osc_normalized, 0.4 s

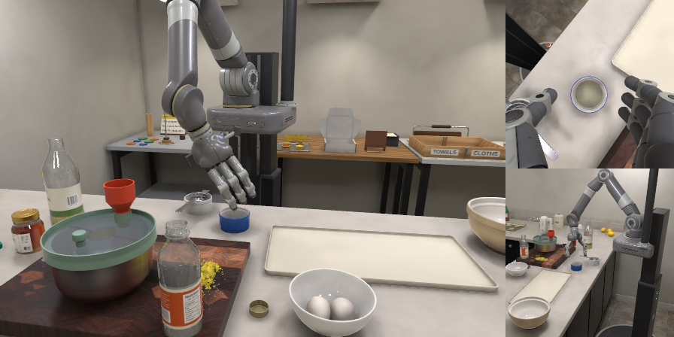R 448 137 119, -32 32 -89, 71 70 0, 110, tips 0 -68 176, 30 65 178, 0 66 178, -30 65 178. Base. Camera 1283 506 445, -90 -33 -28, -35 94 0

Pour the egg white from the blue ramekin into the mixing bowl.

[-0.008, 0.009, -0.317, 0.003, -0.007, 0.001, -0.46, 0.000, 0.000, 0.000, 0.000, 0.000, 0.000, 0.000, 0.000, 0.000, 0.000, 0.000, 0.000, 0.000, 0.000, 0.000]
